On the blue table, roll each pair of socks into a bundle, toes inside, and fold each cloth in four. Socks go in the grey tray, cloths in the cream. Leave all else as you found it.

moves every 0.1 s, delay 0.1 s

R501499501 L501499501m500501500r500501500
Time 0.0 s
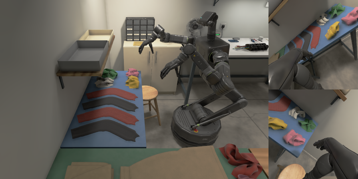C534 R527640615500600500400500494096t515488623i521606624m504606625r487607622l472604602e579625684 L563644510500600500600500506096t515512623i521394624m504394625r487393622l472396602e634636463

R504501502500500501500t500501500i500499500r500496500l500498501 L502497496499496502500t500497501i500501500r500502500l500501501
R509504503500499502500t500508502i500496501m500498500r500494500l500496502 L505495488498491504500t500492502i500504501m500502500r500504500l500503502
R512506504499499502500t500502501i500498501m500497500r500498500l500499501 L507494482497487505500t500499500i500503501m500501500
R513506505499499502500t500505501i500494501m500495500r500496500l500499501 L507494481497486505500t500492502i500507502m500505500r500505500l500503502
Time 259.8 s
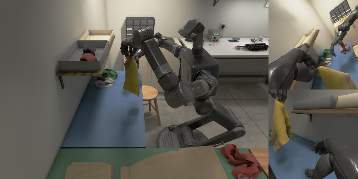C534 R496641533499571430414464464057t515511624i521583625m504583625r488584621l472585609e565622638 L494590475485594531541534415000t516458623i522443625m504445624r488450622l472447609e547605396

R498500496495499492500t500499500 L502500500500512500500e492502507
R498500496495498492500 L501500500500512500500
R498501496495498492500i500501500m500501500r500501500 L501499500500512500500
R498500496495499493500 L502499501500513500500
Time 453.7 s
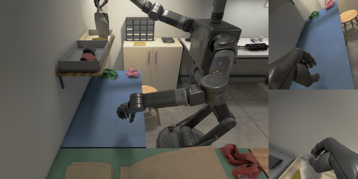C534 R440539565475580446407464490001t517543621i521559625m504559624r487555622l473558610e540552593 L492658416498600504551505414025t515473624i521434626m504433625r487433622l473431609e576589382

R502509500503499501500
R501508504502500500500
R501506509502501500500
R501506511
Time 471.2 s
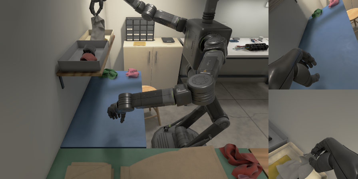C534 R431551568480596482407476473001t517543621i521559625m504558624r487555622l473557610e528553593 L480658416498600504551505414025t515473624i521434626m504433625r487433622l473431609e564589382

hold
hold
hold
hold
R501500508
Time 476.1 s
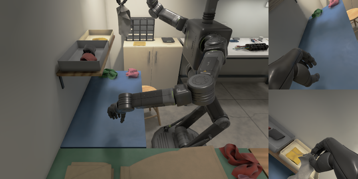C534 R478536563471595491406470485001t517543621i521559625m504558625r487555622l473557610e544553618 L480658416498600504551505414025t515473624i521434626m504433625r487433622l473431609e563589382

R507536487502500497500
R507535487501500497500e501513505
R508535487501500497500e501511504
R508535488502500498500
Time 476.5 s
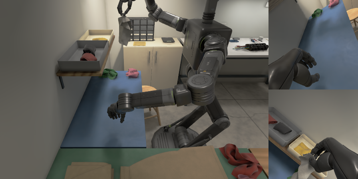C534 R481552557475597493404475485001t517543621i521559625m504558625r487555622l473557610e543560620 L480658416498600504551505414025t515473624i521434626m504433625r487433622l473431609e563589382

R507536488502500498500
R507536487502500497500
R507536487501500497500
R504535488501500497500
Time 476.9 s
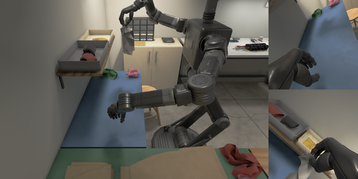C534 R484568551479598496404479484001t517543621i521559625m504558625r487555622l473557610e543565621 L480658416498600504551505414025t515473624i521434626m504433625r487433622l473431609e563589382

R502535490
R501535491500500498500
R501535492500500498500
R501535491500500498500e498514498
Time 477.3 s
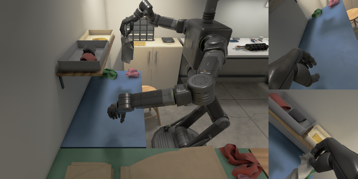C534 R485582546482598497403482484001t517543621i521559625m504558625r487555622l473557610e542572620 L480658416498600504551505414025t515473624i521434626m504433625r487433622l473431609e563589382

R500534491500500498500e498511497
R500535491500500498500
R501535491500500498500
R501536491501500497500
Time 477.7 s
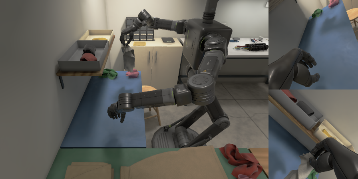C534 R485597542485599497402485484001t517543621i521559625m504558625r487555622l473557610e541578619 L480658416498600504551505414025t515473624i521434626m504433625r487433622l473431609e563588382

R500535491
R500535491500500498500
R501535491500500498500
R501534491500500498500
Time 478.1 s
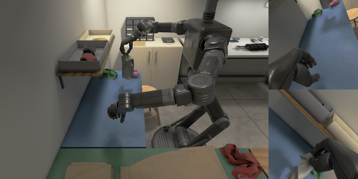C534 R484615537489599498402489484001t517543622i521559625m504558625r487555622l473557610e539586616 L480658416498600504551505414025t515473624i521434626m504433625r487433622l473431609e563589382

R501534491500500498500e497514492
R500528486500500498500
R501522481500500498500
R501518478
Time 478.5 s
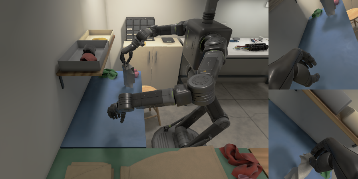C534 R485629533493600499402492484001t517543622i521559625m504558625r487555622l473557610e538593612 L480658416498600504551505414025t515473624i521434626m504433625r487433622l473431609e563589382

R501519478501500499500
R501519476
R502518475500501499500
R503518474
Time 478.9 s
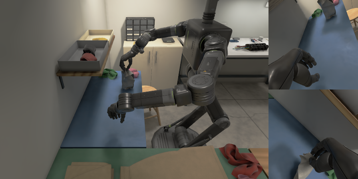C534 R484638522495600500401495484001t517543622i521559625m504558624r487555622l473557610e533598603 L480658416498600504551505414025t515473624i521434626m504433625r487433622l473431609e563589382

R502518474500500499500e492508475
R502518475500500499500e493508475
R502518475e494510474
R502520474500501500500e496512473
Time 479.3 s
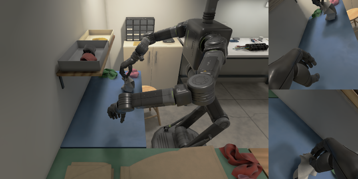C534 R485647510497600500401497485001t517543622i521559625m504558624r487555622l473557610e530602592 L480658416498600504551505414025t515473624i521434626m504433625r487433622l473431609e563589382

R502520473e497512471
R502521472e498512471
R502522472499501500500e499512470
R503522473
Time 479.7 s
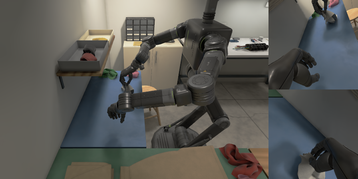C534 R485656498497600500401497486001t517543622i521559625m504558624r487555622l473557610e529607580 L480658416498600504551505414025t515473624i521434626m504433625r487433622l473431609e563589382

R502522473500501500500
R502521473
R502521473
R502520477500501500500
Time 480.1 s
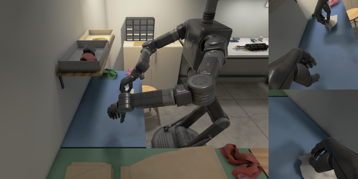C534 R486666486498600500401498487001t517543622i521559625m504558624r487555622l473557610e529613567 L480658416498600504551505414025t515473624i521434626m504433625r487433622l473431609e563589382

R502518481
R501517484
R501517486499500500500e504504480
R501510492
